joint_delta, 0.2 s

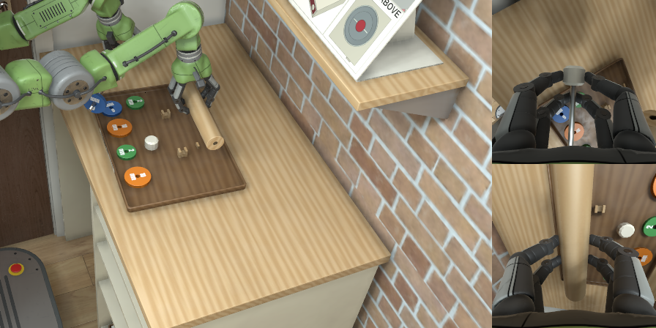R joints -15 16 45 45 136 119 -23, 621 -66 131, 16 -1 -99, -99 5 -16, 38, tips 19 -26 146, 18 28 146, -18 28 146, -18 -26 146. L joints -10 -11 38 91 122 124 -69, 523 179 124, 33 18 -92, 82 -54 19, 26, tips 18 21 146, 18 -22 146, -18 -5 145, -18 2 144. Torso joints 819. Base. Camera 55 -1283 1272, 37 60 -71, 90 -41 12

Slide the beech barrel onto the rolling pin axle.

R544400562564488520437485t500526490i500463483m500463483r500536484 L458538518419402594520485t500476489i501536482m500529480r500471479 B500500500
